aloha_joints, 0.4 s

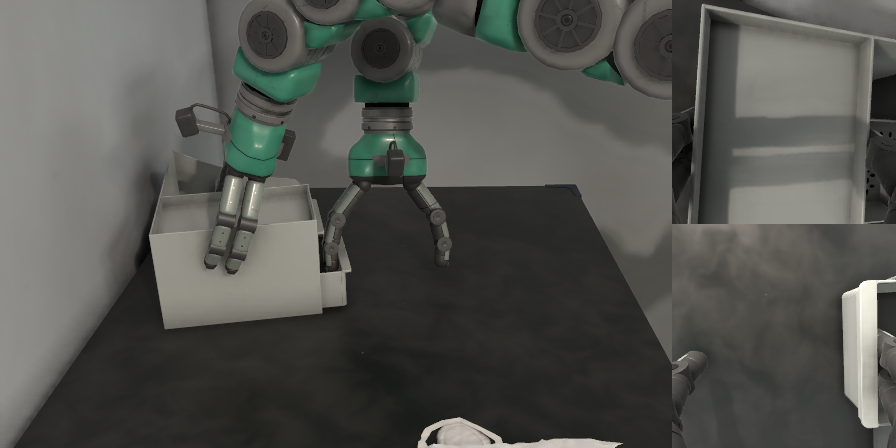R joints -20 21 13 12 5 23 -20, 756 -84 36, 0 28 -96, 97 24 7, 116, tips 0 -67 146, 12 66 147, -12 67 147. L joints -7 30 -6 -4 -4 27 127, 937 -32 98, 41 -8 -91, 26 -94 20, 105, tips 0 61 146, 12 -61 147, -12 -62 147. Camera 689 699 441, 15 -90 -42, -99 -14 -5
[-0.125, 0.519, -0.110, -0.063, -0.063, 0.471, 2.223, 0.84, 0.000, 0.061, 0.146, 0.012, -0.061, 0.147, -0.012, -0.062, 0.147, -0.352, 0.361, 0.230, 0.210, 0.085, 0.398, -0.348, 0.92, 0.000, -0.067, 0.146, 0.012, 0.066, 0.147, -0.012, 0.067, 0.147]

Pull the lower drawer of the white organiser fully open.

[-0.155, 0.528, -0.086, -0.075, -0.054, 0.477, 2.205, 0.72, 0.000, 0.036, 0.148, 0.012, -0.038, 0.148, -0.012, -0.037, 0.149, -0.322, 0.326, 0.234, 0.270, 0.038, 0.353, -0.348, 0.71, 0.000, -0.049, 0.149, 0.012, 0.052, 0.150, -0.012, 0.053, 0.150]
